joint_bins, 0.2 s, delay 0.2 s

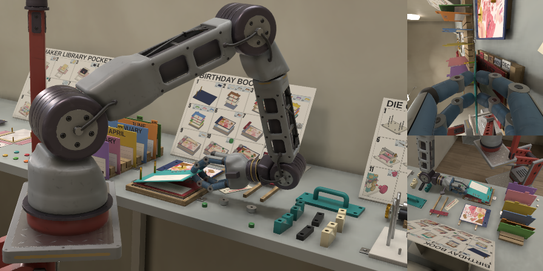R joints -18 59 101 55 87 17, 616 322 63, -76 61 -23, 17 -16 -97, 1, tips 19 -9 145, 18 8 146, -18 9 146, -18 -8 146. Torso joints 403. Base. Camera 325 -1056 557, 20 94 -27, 98 -19 6

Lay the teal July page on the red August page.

134 129 123 122 132 130 0 128 128 128 128 128 128 128 128 128 128 128 128 128 128 128 128
